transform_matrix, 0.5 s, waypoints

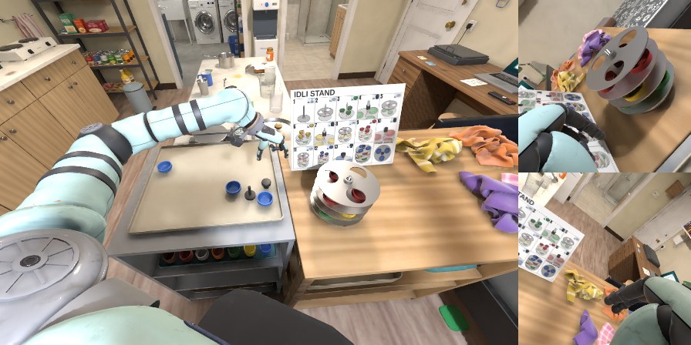R 393 -367 530, 0 0 -100, 100 0 0, 81, tips 13 -10 103, 18 89 104, 3 89 105. L 517 159 166, 4 -1 -100, -43 90 -2, 50, tips 13 4 105, 13 -81 105, 6 -36 62. Base. Head 22 45. Camera 100 29 578, 61 26 -74, 37 -93 -2
right matrix: 0.000 1.000 0.000 0.393 1.000 0.000 0.003 -0.367 0.003 0.000 -1.000 0.530; gripper: 0.081; thumb: 0.013 -0.010 0.103; index: 0.018 0.089 0.104; middle: 0.003 0.089 0.105
left matrix: -0.902 -0.430 0.037 0.517 -0.431 0.903 -0.008 0.159 -0.030 -0.023 -0.999 0.166; gripper: 0.050; thumb: 0.013 0.004 0.105; index: 0.013 -0.081 0.105; middle: 0.006 -0.036 0.062
base: 0.000 0.000 0.000
head: 0.378 0.782

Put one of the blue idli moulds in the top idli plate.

right matrix: 0.000 1.000 0.001 0.393 1.000 0.000 0.002 -0.366 0.002 0.001 -1.000 0.530
left matrix: -0.668 -0.744 0.010 0.486 -0.744 0.668 0.002 0.357 -0.008 -0.006 -1.000 0.118; thumb: 0.013 0.003 0.105
